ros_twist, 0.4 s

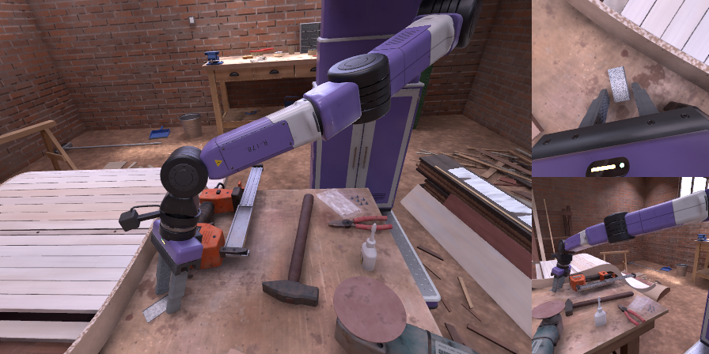R 777 -638 16, 27 -28 -92, -71 -70 0, 43. Camera 1068 -401 465, -85 -8 -53, -5 100 -7

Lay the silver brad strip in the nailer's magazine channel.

twist: {linear: {x: 0.001, y: -0.002, z: 0.000}, angular: {x: 0.00, y: 0.00, z: 0.00}}
gripper: {position: 0.018}
